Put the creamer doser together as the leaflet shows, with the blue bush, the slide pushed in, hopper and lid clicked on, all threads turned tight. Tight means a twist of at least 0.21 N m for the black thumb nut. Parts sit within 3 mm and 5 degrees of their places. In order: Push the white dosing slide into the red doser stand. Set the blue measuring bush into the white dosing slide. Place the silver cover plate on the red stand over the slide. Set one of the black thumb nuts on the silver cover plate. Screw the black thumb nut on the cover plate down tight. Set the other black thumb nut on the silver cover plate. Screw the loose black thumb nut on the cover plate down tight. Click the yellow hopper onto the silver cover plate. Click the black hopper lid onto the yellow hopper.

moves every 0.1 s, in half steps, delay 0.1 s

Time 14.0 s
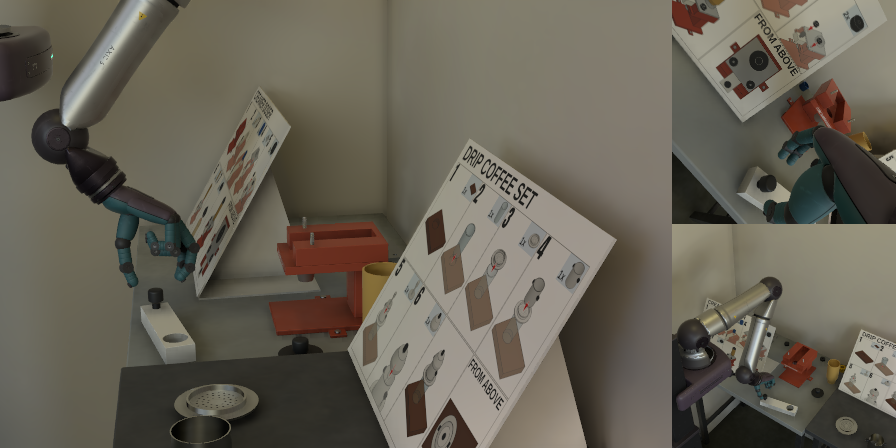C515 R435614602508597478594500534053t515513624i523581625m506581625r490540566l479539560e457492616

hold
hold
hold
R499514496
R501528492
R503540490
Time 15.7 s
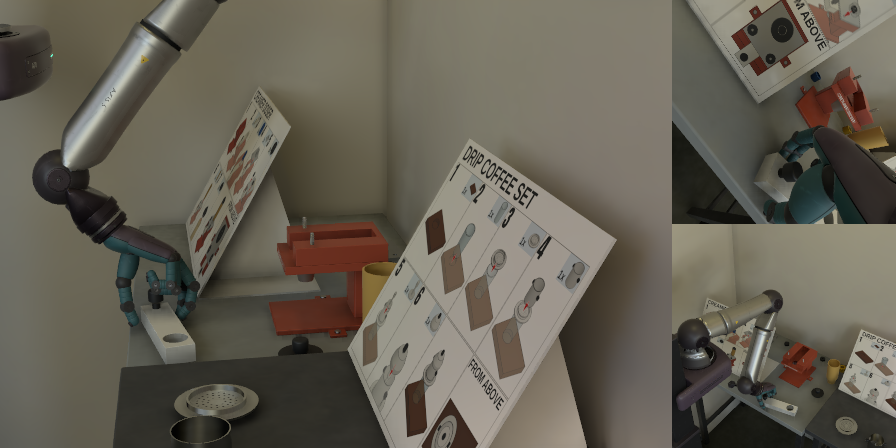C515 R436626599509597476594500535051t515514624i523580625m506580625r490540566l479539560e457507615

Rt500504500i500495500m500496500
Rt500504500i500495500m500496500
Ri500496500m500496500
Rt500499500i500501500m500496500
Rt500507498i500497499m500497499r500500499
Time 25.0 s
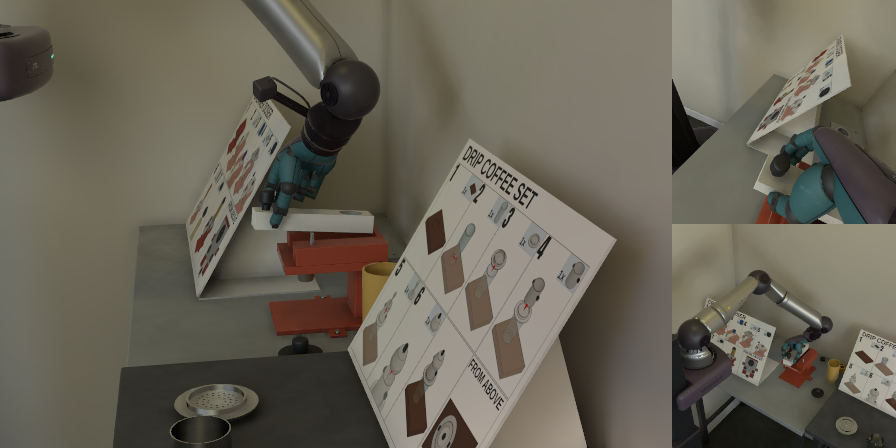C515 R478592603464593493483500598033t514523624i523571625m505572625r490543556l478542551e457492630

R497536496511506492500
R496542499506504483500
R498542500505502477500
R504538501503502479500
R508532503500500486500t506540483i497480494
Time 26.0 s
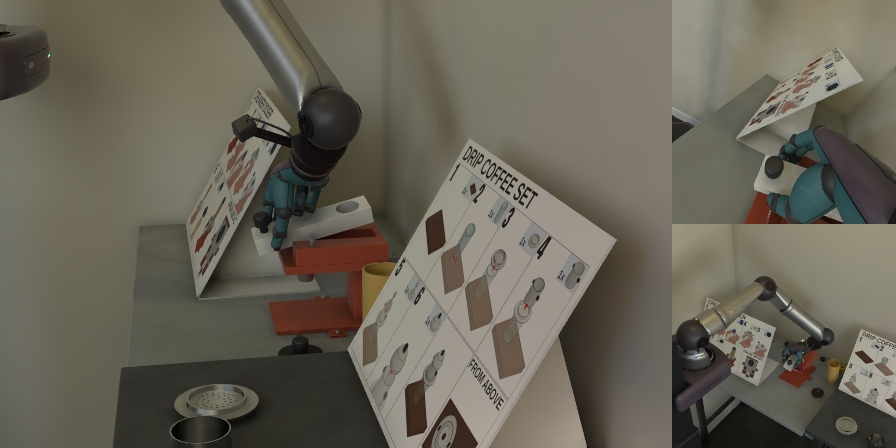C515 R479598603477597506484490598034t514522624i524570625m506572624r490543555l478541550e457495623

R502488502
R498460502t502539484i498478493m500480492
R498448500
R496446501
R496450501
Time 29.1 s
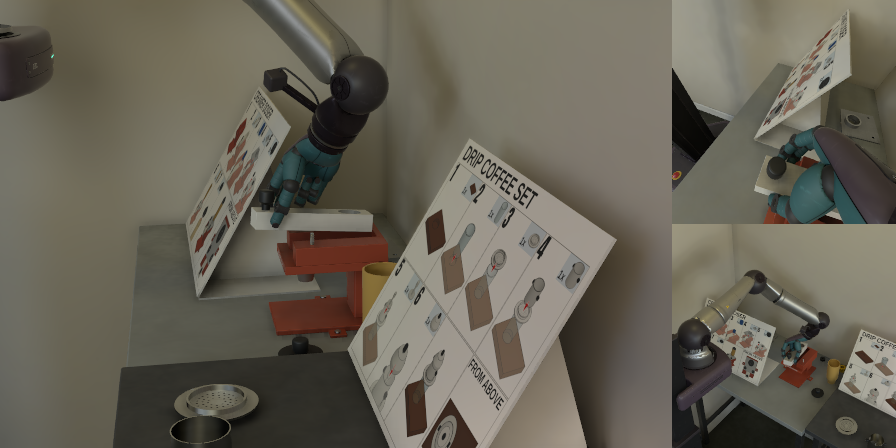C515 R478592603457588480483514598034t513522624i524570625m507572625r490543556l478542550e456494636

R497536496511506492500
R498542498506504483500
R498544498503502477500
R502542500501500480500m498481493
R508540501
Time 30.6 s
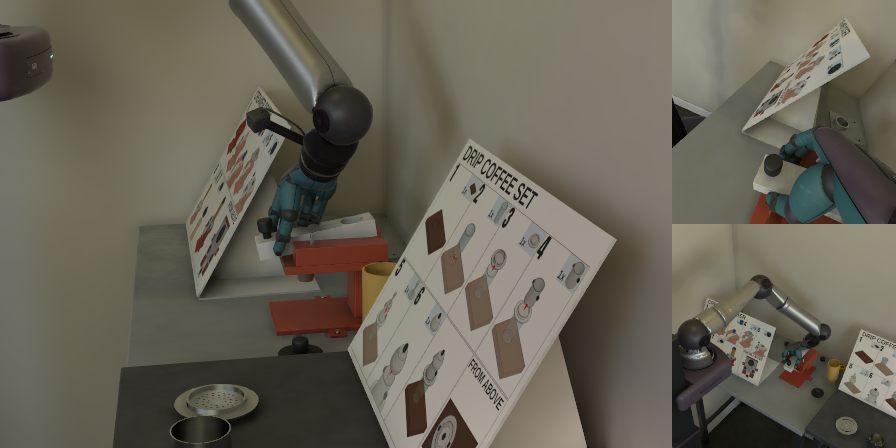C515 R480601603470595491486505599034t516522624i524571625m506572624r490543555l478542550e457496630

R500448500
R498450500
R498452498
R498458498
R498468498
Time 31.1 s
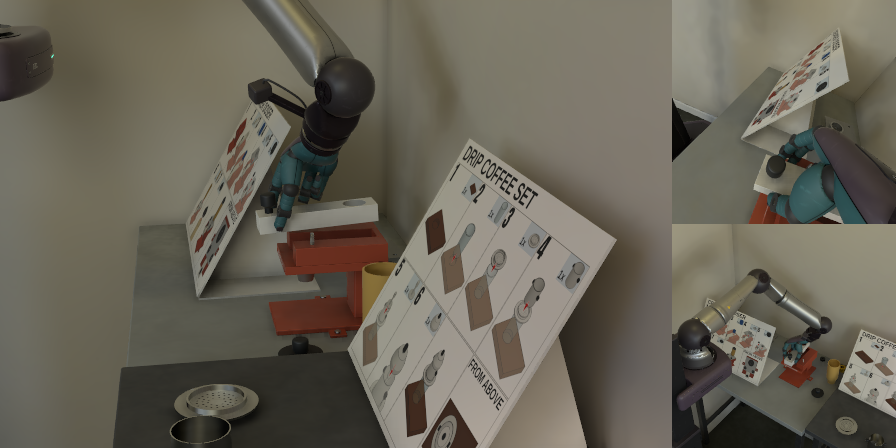C515 R480591603469594491487505599034t514522624i525570625m506572625r490543556l478542550e456489632

R498482500
hold
hold
Rt503540484m500479492
hold
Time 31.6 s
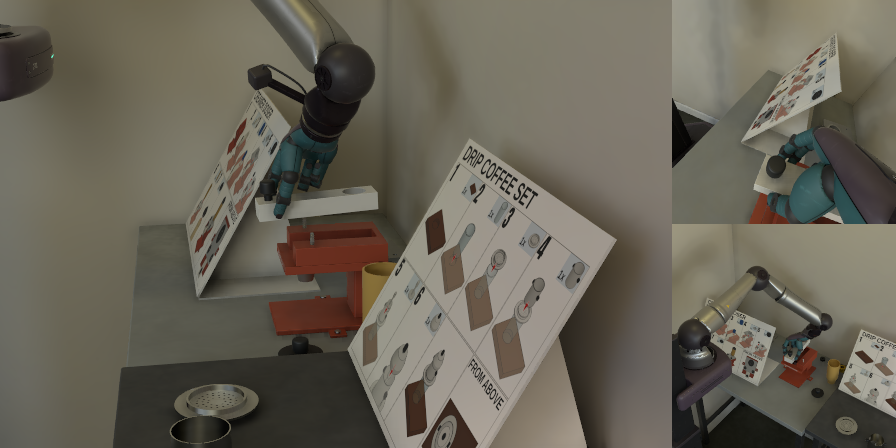C515 R480588603468594491487505599034t514522624i525570625m506572625r490543556l478542550e456487633

R496502499504502497500
R490510497509502493500
R485518494516502486500
R481524493522502481500t507539484m498478491
R481524493524502481500
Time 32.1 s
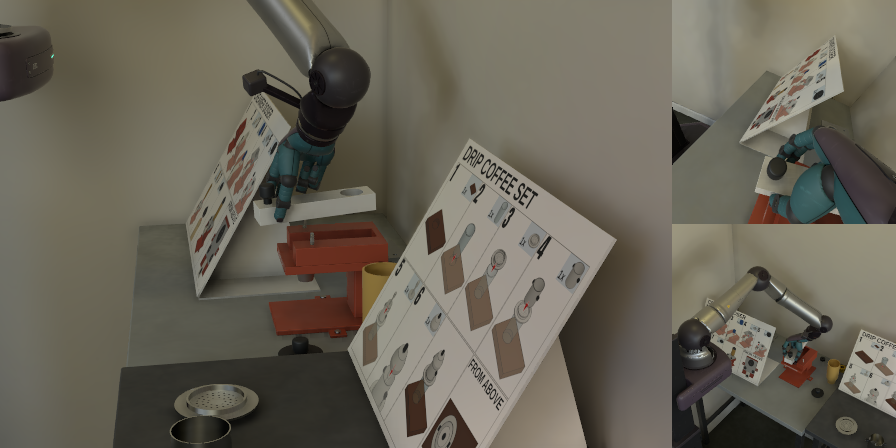C515 R479589603471596495488502599033t511523624i525570625m508573625r490543556l478542550e456487631

R481524493524502481500
R485522494518502485500
R490520497t508540484
R494518499505500495500
R496516501
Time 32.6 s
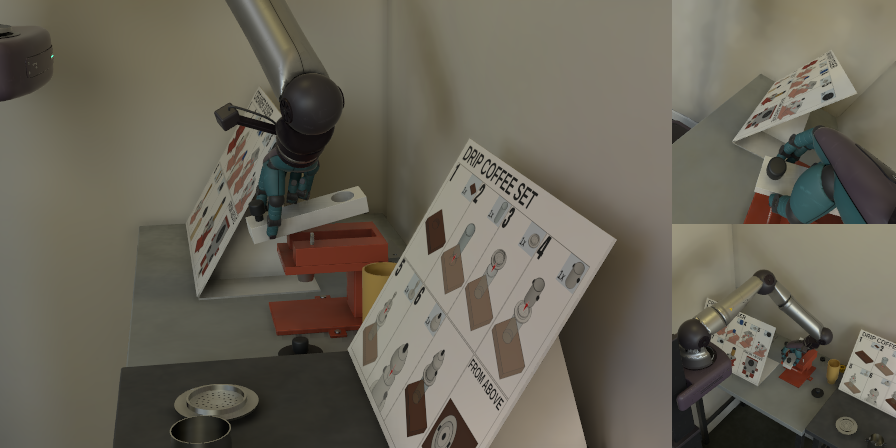C515 R477594602482598509488489599034t513523624i525570625m508572625r490543556l478542550e456488624

R498514500
R498510498
R499504496
R499500494
R499500494498502498500
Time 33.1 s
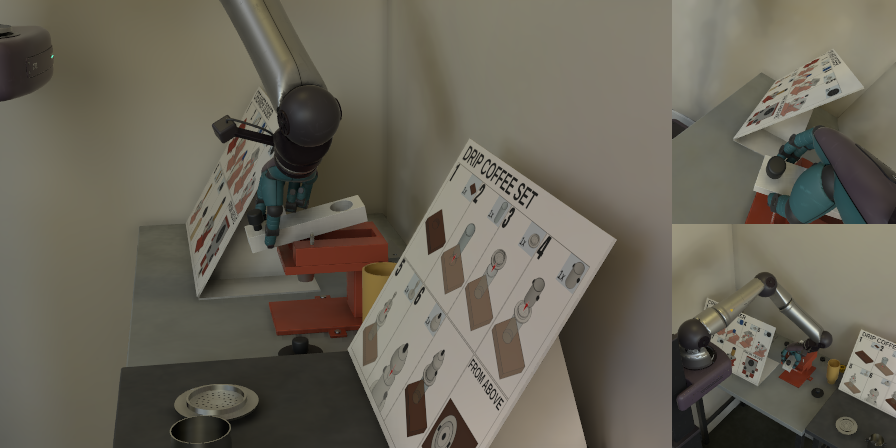C515 R476597602483598510488488599034t514522624i525570625m508572625r490543556l478542550e457490623

R498502498492502499500
R498504502486504498500
R499506506477506497500t507540484m497478490
R499510506475506495500
R497512506475506495500
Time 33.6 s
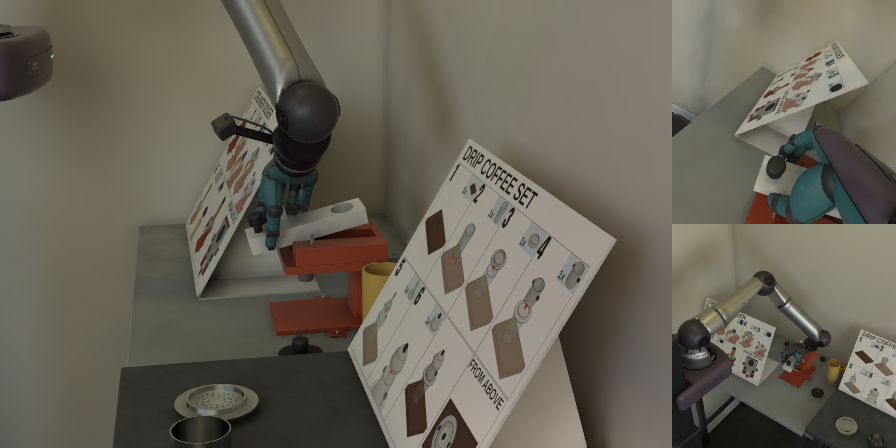C515 R477598602484599504490495599034t514522624i525570625m508572625r490543556l478542550e456489626

R497516505481504497500
R499518504490502499500
R502516502493500509500
R504510501495500523500
R506504501494500531500
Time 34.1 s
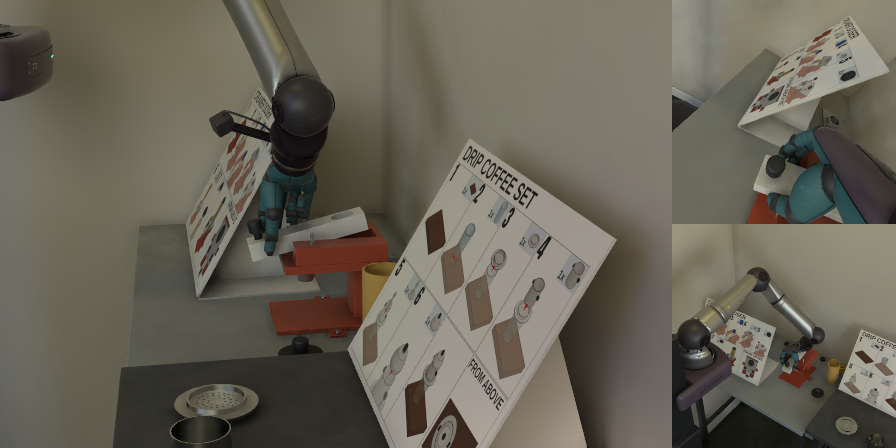C515 R477601603484598492492507599034t515522624i525570625m506572625r490543556l478542550e456489632

R508500501495500533500
R506500499496502531500
R504500499496500529500
R502500500497500523500
hold
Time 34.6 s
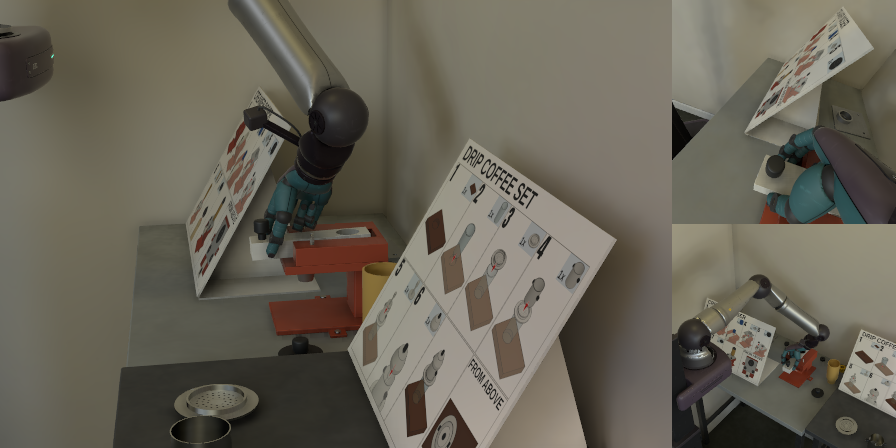C515 R477602603463592489491508599034t515522624i525570625m506572625r490543556l478542550e457497631

hold
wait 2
Rt505537486i497481494m499480491
Rt504530491i497485496m500484494
R498498498501502492500t503525493i498487497m500486495
R498496498502502484500t503522494i498489497m500487495
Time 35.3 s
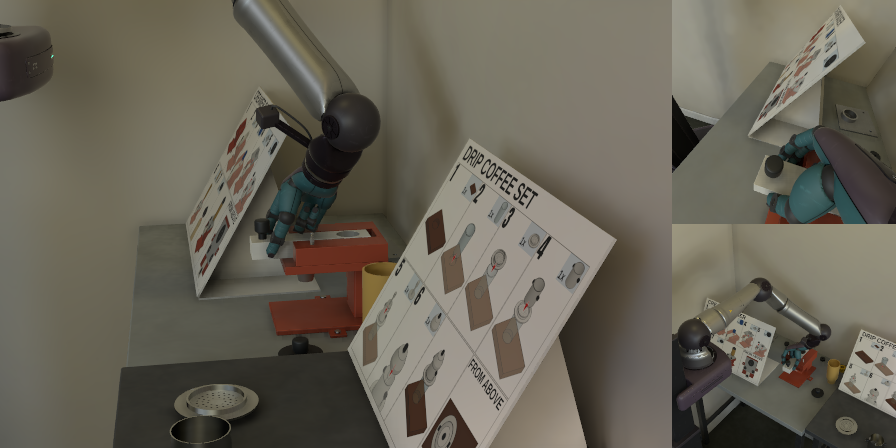C515 R477602603458590488490508599034t515522624i524570625m506571625r490543556l478542550e457500631

R494496499504500473500t503520495i499490497m499489495
R494496499505500465500t502518496i499491498m499489496
R496496499505500463500t502517496m500490496
R498496498503500467500t502516497i499492499
R502496500503500475500
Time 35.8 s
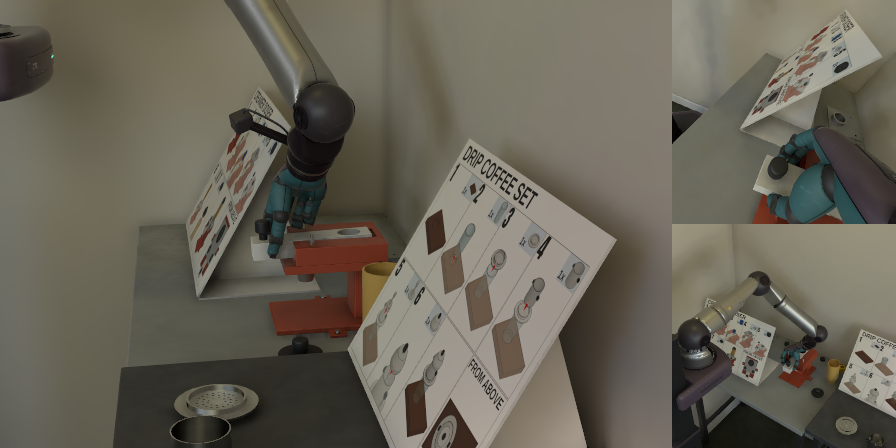C515 R478602603477597491492507599035t514521624i524570625m507572625r490543556l478542550e457493632

R506496499502500484500t502515497i499493498
R510496501m499491497
R512496500
hold
R504498499i499493499
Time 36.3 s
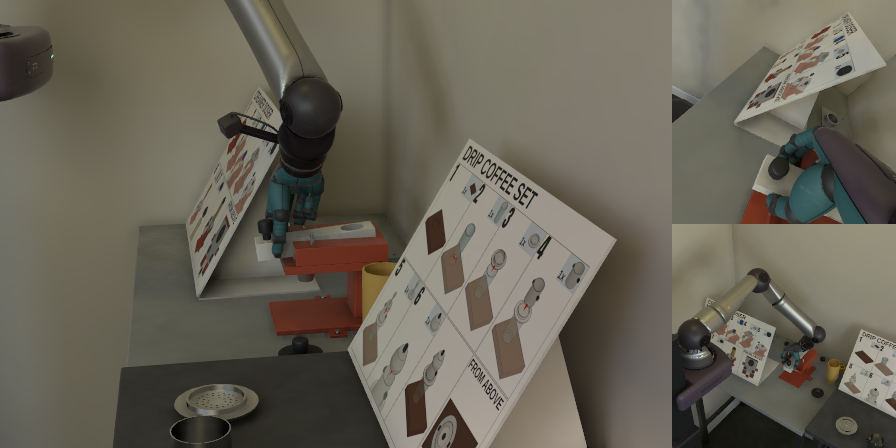C515 R479602603485599492492507599035t515521624i524570625m507572625r490543556l478542550e456489632

Rt501514497
hold
hold
R500498498499502504500
R500498498497502510500
R500498498497500519500
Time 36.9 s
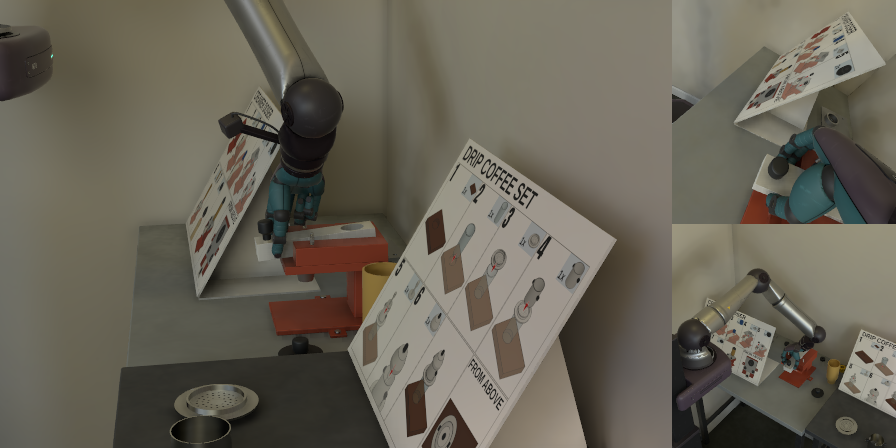C515 R479602603484598492492507599035t515521624i524571625m507572625r490543556l478542550e456490632

R502498500497500525500
R504500499497500523500
R504500499497502519500
R504500499
R504500499498502502500
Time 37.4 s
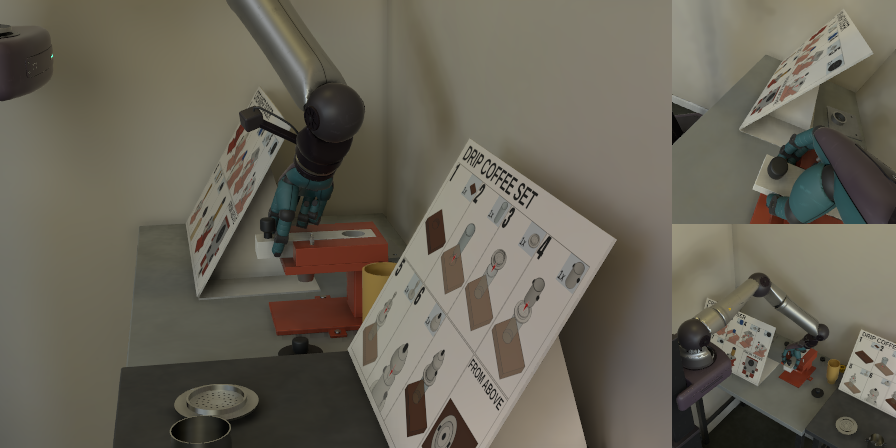C515 R479602603471595490491508599035t515521624i524571625m507572625r490543556l478542550e457494632

hold
hold
hold
R502502500500500500500t500507499i499497500m499496499
Rt499500500i500499500m500499500
Rt500498500i500502500m500502500
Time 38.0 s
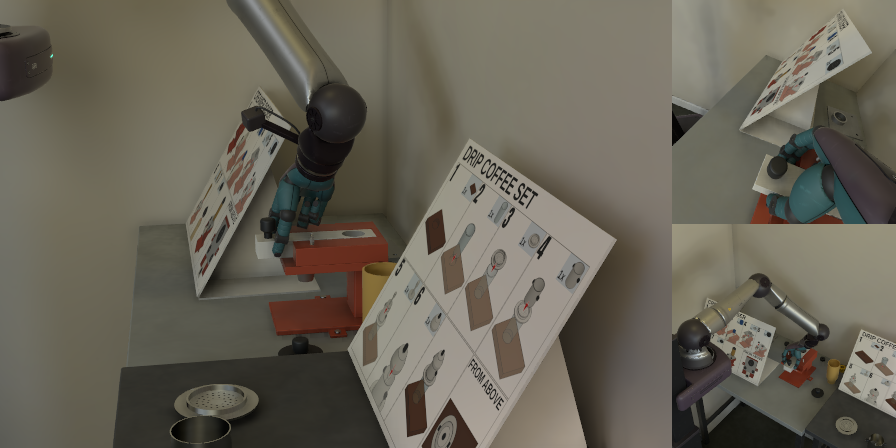C515 R479602603471595490491507599036t515521624i524571625m508572625r490543556l478542550e457495631

R502500500t500496500i500504500m500504500
Rt500496500i500505500m499505500
Rm499504500
Rt500498500m499504500
hold
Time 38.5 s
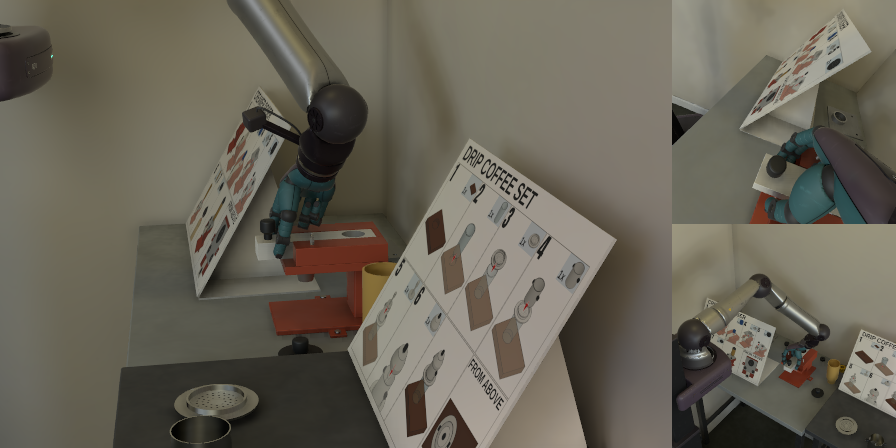C515 R480602603471595490490507599045t515516625i524577625m509575624r490543556l478542550e457495631

R500484502m499504501
R500456502500500498500
R500416500503498494500m498503500
R501376496507496489500
R521360503508500483500m499499500r500499502l500499501
R560368524507506477500i500501500r500498506l501498505
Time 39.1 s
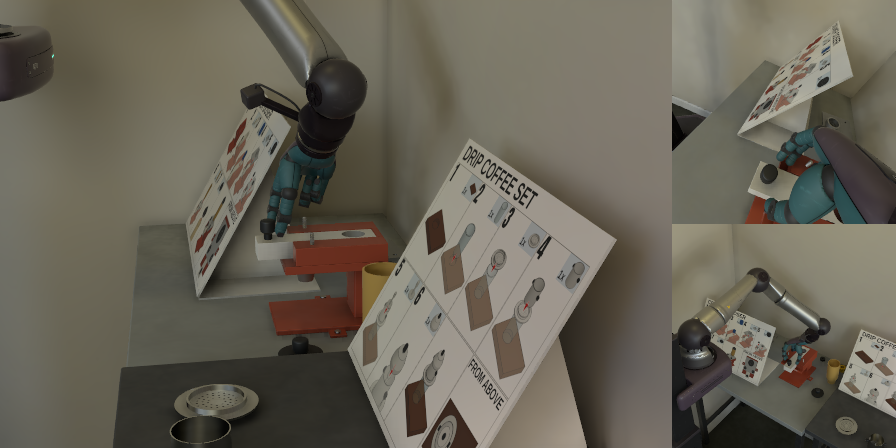C515 R480591603474596491490507599048t515515625i524577625m507579625r490543556l478542550e456487633

R600406549506512471500r500499504l501499504
R629452571505518467500t500501500i499501500r500497504l501499506
R639500582503522465500r500498504
R635542588505522463500l500499504
R621580586505518463500l500500502
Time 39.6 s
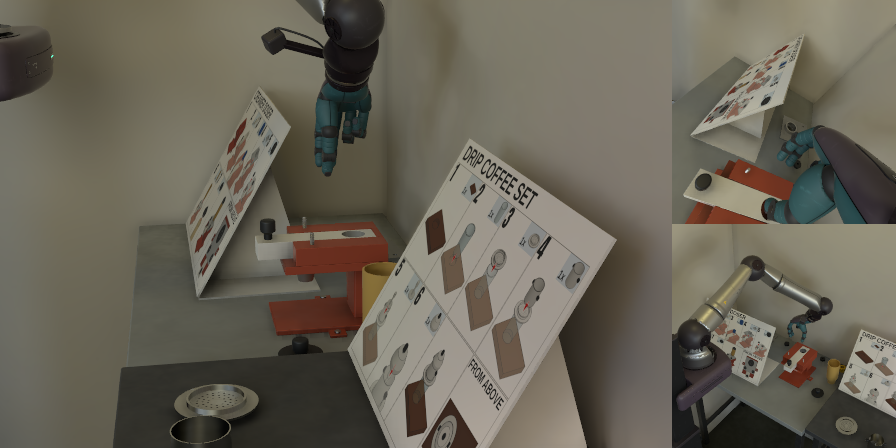C515 R500574613493600496499504600047t515516625i524578625m507578625r490540562l479539557e452475635

R604612578505512465500r500500502
R584638563504502473500
R563656544503488481500r500501501
R544654524503480490500r500501501
R527634508501478496500
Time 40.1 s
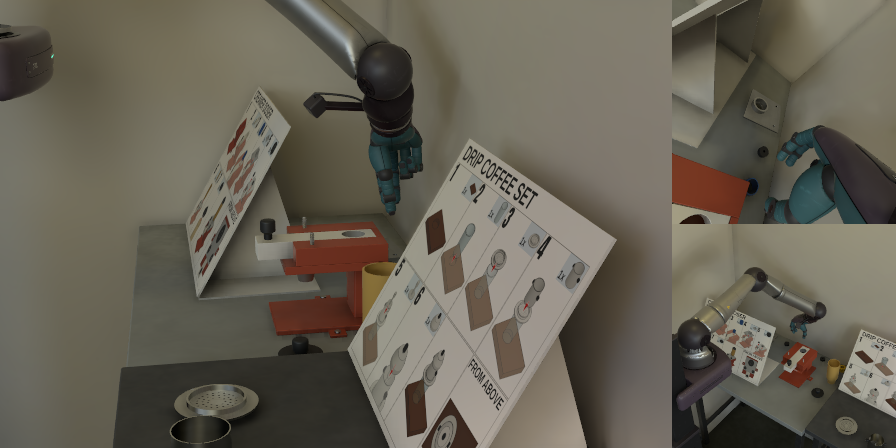C515 R522596628512599499505501600047t515516625i523578625m507578625r490540565l478539559e456493635

R514596502502484498500
R504554499
R500524498
R498508498500498500500
hold
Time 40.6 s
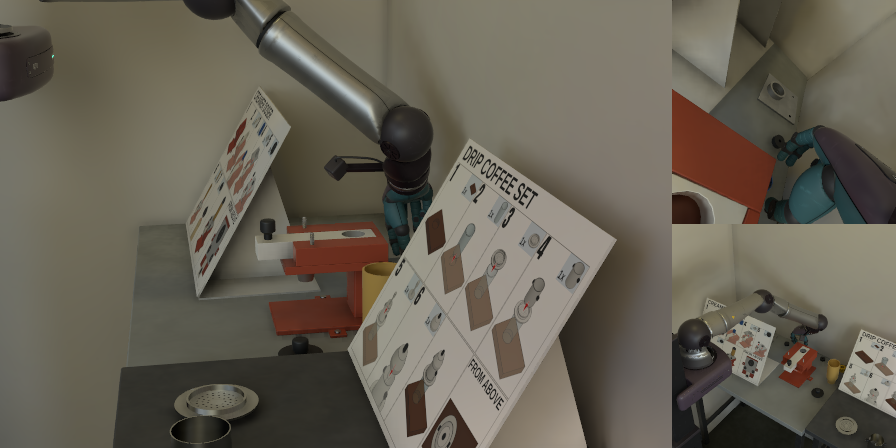C515 R526614629514599501494500600047t515516625i523578625m507578625r490540566l478539559e457513628

hold
R498498498
hold
hold
R498518502t500503500i500499500m499499500
R499540504t501508499i500496500m499497500r500500498l500500499
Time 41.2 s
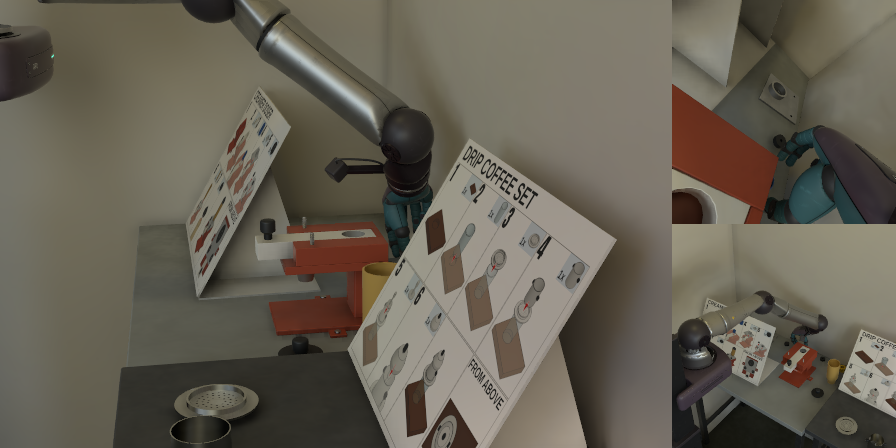C515 R526615629513599501494500600047t515516625i523578625m507578625r490540566l478539559e457514627

R499554506t500503500i500499500m500499500r499500500l501500500
R499554506t500499500i500499500m500499500r500500501
R499538504r500500501l500500501
hold
hold
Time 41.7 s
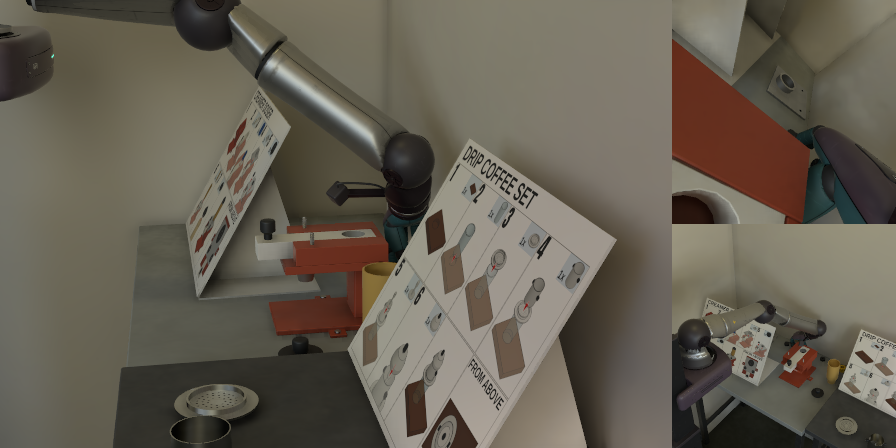C515 R526624630513599501494500600043t515518624i523576625m506576625r490540566l479539560e455523624

hold
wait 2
Rt500505500i500495500m500495500
R498498500
Rt500505500i500495500
Rt500504500i500495500m500496500
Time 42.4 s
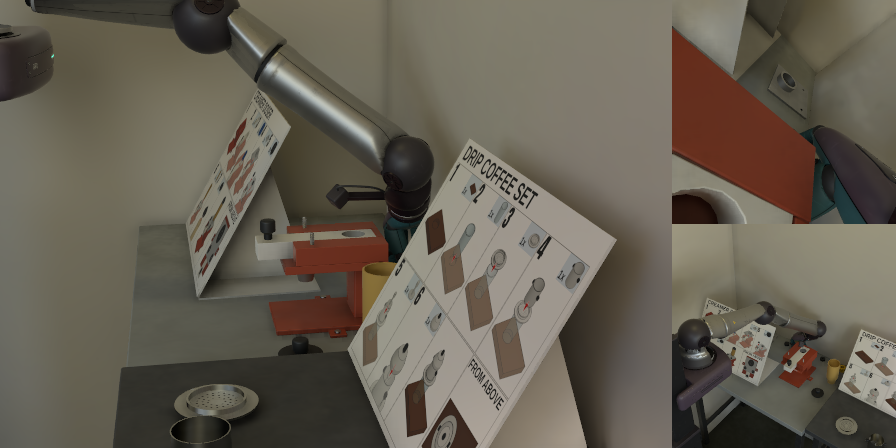C515 R527625630513599501494500600036t515521624i523572625m506573625r490540566l478539560e455524624

Rt500504500i500495500m500496500
Rt500504500i500495500m500496500
Rt500500499i500499500m500496500
Rt500499500m500496501
Rm500496501
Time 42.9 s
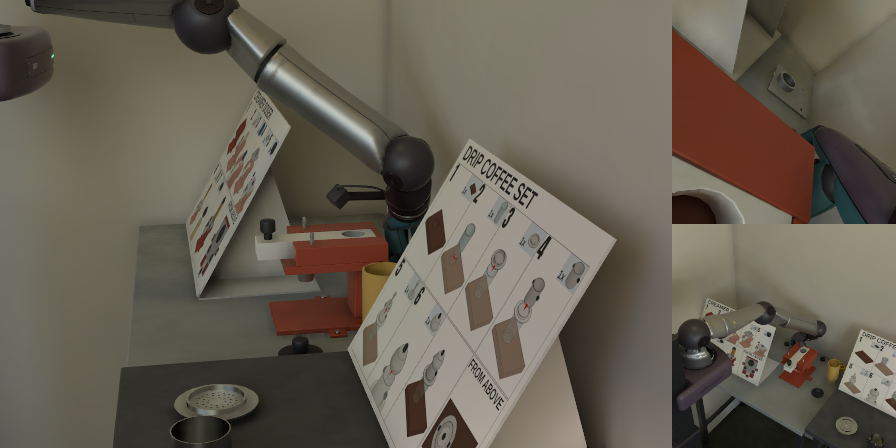C515 R527625630513599501494500600028t515524625i524567626m506567625r490540566l478539560e455524624

Rm500495500
Rt501513497i499493498m500495497r500500499l501500499
Rt502523494i499489497m500492496r500500497l501500497
R498486500t501519495i499492498m500494497
R498464500t501520494i499490497m500492496r500500497l501500497
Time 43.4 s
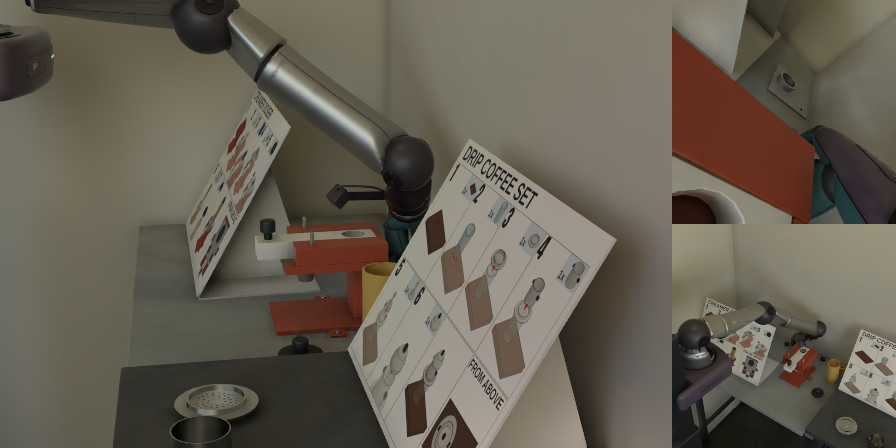C515 R527625630513599501494500600024t515525624i523565625m506564625r490540565l479539559e455524624

R496430499t502523493i498488497m500490496r500500497l501500498
R495394497500502500500t502524492i498487496m499489495l500500498
R491368491504516501500r500500497l500500498
R483352482509536507500t503527490i498485495m499487494l500500498
R466358462514558512500t503530488i498483494m500485493r500501497l500501498
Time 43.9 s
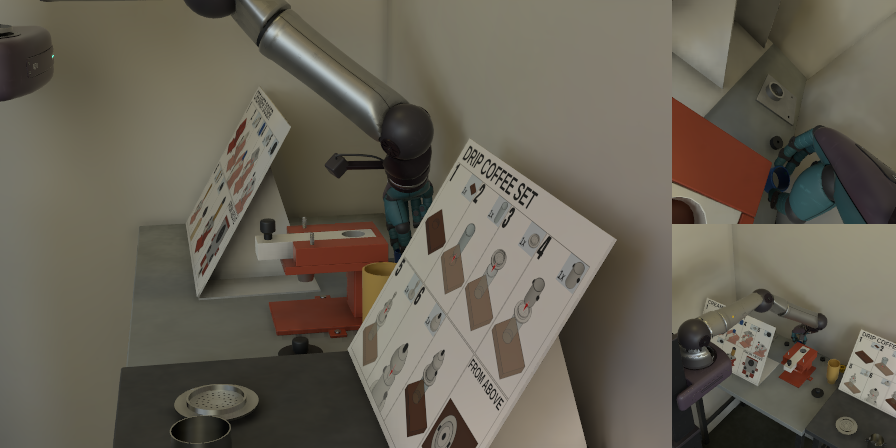C515 R526611629514599501496499600023t515526624i524566625m505564625r490540561l479539555e457509630

R447376441518572514500t503533486i498482493m500484492l500501498
R428410419520578513500m500484493r500501498l500501498
R411448401522578511500
R411484401519566507500r499501499l500501499
R426512419513544504500
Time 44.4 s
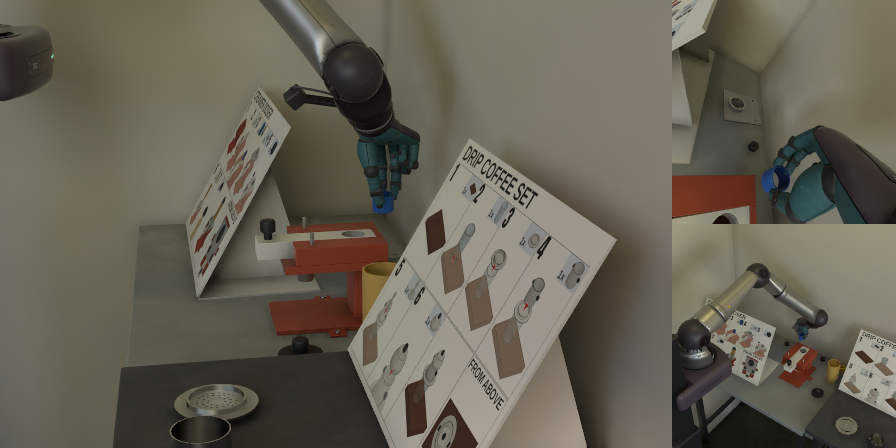C515 R516588617508599508542489590022t515527624i525565625m506564625r490541557l478541552e455481630

R450522446506524503500
R472518472t504533487r500501499
Rt504526491i497486495m500487494l500501499
Rt503523492i497488496m500489495r500501499
hold
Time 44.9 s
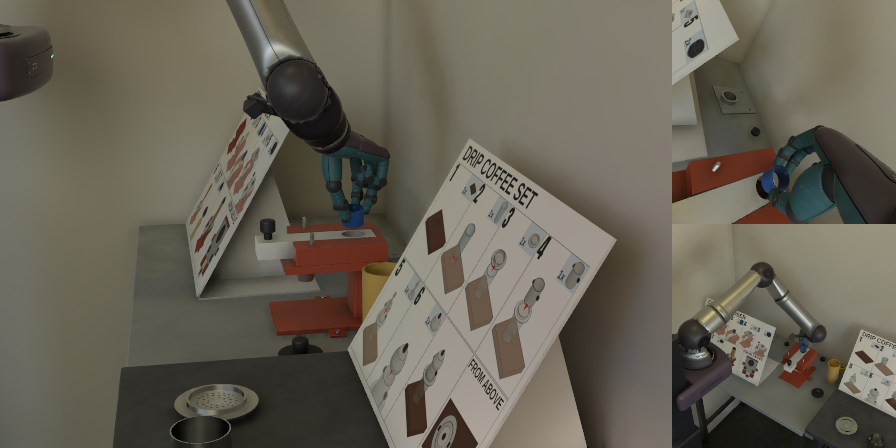C515 R506590607508599512559485579023t515527624i525565625m506564625r490542556l478542551e454478624

Ri497487496
R498500498502500502500
R501502496506500503500
R501504494509500507500
R501506496509500505500
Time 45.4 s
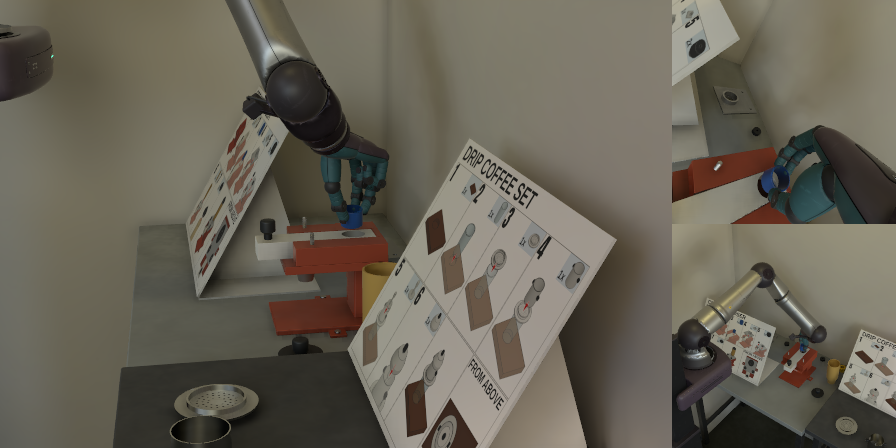C515 R506591607507599513560485579023t515527624i524566625m507564625r490543556l478542550e454479624

R500506498
R498508498
R498508498
R498508500
R500506500
